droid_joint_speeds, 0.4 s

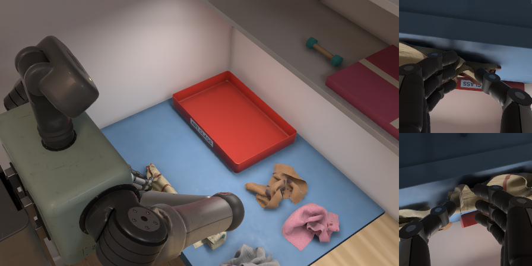R joints 56 -5 -127 99 -38 -85 83, 337 111 37, 69 22 -69, -8 97 23, 26, tips 0 -22 145, 23 19 146, 0 21 146, -23 20 146. L joints 31 57 -123 116 70 -43 -38, 347 265 37, 74 -3 -67, 1 100 -3, 25, tips 0 22 145, 23 -20 146, 0 -21 146, -23 -20 146. Torso joints 871. Base. Camera -90 -664 1349, 41 55 -73, 81 -59 1

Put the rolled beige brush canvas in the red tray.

[0.01, 0.01, 0.00, 0.02, 0.00, 0.00, 0.00, 0.79, 0.000, 0.000, 0.000, 0.000, 0.000, 0.000, 0.000, -0.002, 0.000, 0.000, 0.000, 0.000, -0.11, 0.05, 0.15, 0.01, -0.07, 0.04, -0.02, 0.79, 0.000, 0.000, 0.000, 0.000, 0.000, 0.000, 0.000, 0.002, 0.000, 0.000, 0.000, 0.000, -0.001, 0.000, 0.000, 0.000]
